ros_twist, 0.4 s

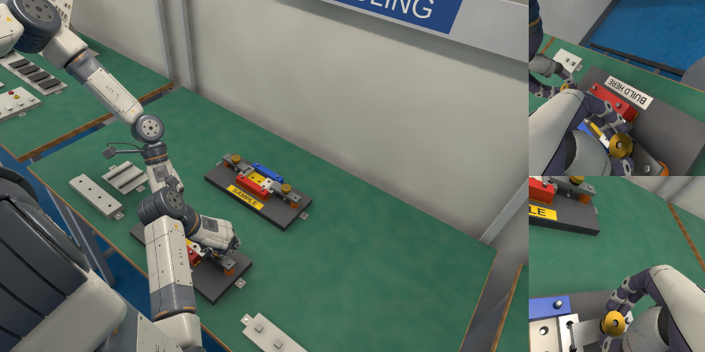R 416 -103 79, 0 0 -100, 77 -64 0, 26, tips 15 25 124, 24 66 125, 6 67 125, -10 43 56, -22 42 51. L 416 92 77, 0 0 -100, 42 91 0, 26, tips 14 -26 124, 24 -67 126, 6 -67 125, -10 -42 56, -22 -41 51. Base. Camera 74 -478 832, 58 42 -70, 62 -79 4

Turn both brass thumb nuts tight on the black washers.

right_twist: {linear: {x: -0.003, y: -0.002, z: 0.000}, angular: {x: 0.00, y: 0.01, z: 1.88}}
right_gripper: {position: 0.032}
right_thumb: {thumb_x: -0.001, thumb_y: -0.004, thumb_z: 0.000}
right_index: {index_x: 0.000, index_y: 0.007, index_z: 0.000}
right_middle: {middle_x: 0.000, middle_y: 0.004, middle_z: 0.000}
right_ring: {ring_x: 0.000, ring_y: -0.003, ring_z: 0.005}
right_little: {little_x: 0.000, little_y: 0.000, little_z: 0.000}
left_twist: {linear: {x: 0.001, y: -0.004, z: 0.003}, angular: {x: -0.01, y: 0.00, z: 1.90}}
left_gripper: {position: 0.032}
left_thumb: {thumb_x: 0.000, thumb_y: 0.003, thumb_z: 0.000}
left_index: {index_x: 0.000, index_y: -0.008, index_z: 0.000}
left_middle: {middle_x: 0.000, middle_y: -0.004, middle_z: 0.000}
left_ring: {ring_x: 0.000, ring_y: -0.001, ring_z: 0.006}
left_little: {little_x: -0.002, little_y: 0.001, little_z: 0.006}
cmd_vel: {linear: {x: 0.000, y: 0.000}, angular: {z: 0.000}}
